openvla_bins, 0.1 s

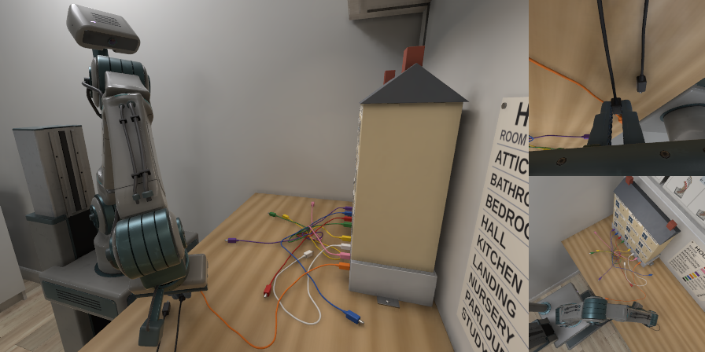R -156 219 496, -8 62 78, -99 5 -13, 11. Base. Camera 1268, -2 -96 -26

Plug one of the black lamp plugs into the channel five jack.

132 122 140 125 147 134 0 128 128 128
